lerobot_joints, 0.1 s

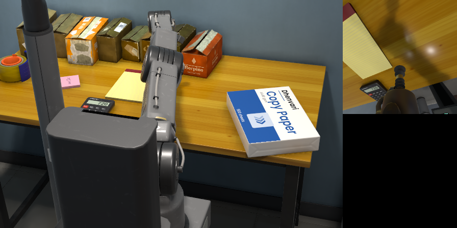R joints -11 70 19 31 -18 81 33, 705 189 90, 0 0 -100, -21 -98 0, 40. Torso joints 392. Base. Camera -872 -355 1001, 80 26 -54, 29 -96 -3
{"j1.pos": -11.3, "j2.pos": 70.1, "j3.pos": 18.8, "j4.pos": 30.7, "j5.pos": -17.9, "j6.pos": 80.7, "j7.pos": 33.2, "grip.pos": 100, "t1.pos": 391.9, "forward.pos": 0.0, "left.pos": 0.0, "turn_left.pos": 0.0}

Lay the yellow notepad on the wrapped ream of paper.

{"j1.pos": -11.2, "j2.pos": 69.9, "j3.pos": 18.8, "j4.pos": 31.1, "j5.pos": -17.9, "j6.pos": 80.5, "j7.pos": 33.2, "grip.pos": 100, "t1.pos": 391.9, "forward.pos": -0.4, "left.pos": 51.9, "turn_left.pos": -0.1}
